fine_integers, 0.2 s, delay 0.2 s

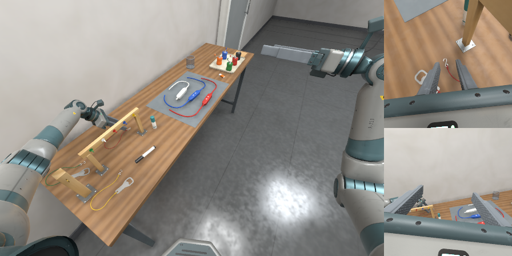R 657 -189 553, 52 85 -7, 81 -52 -28, 128. L 725 487 56, 38 -43 -82, -74 -67 1, 42. Base. Camera 135 9 757, 66 6 -75, 10 -100 0
65747,-18914,55270,-17169,-6627,-13590,12800,72465,48728,5606,25416,-11204,8021,4151,0,0,0

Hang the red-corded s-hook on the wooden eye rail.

65735,-18891,55276,-17150,-6634,-13604,12800,72530,48701,5192,25489,-11189,8031,4151,-3,0,3
